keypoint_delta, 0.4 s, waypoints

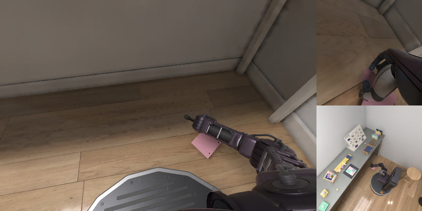R 239 740 393, 0 100 0, 73 0 68, 15, tips 14 20 91, 15 58 92, 5 38 53, -9 36 47, -18 35 42. Base. Camera 776, 0 81 59, 100 0 0

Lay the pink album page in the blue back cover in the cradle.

R510437437516500504479500493t500506498i501494498m500500500r500499501l500500500 B500500500
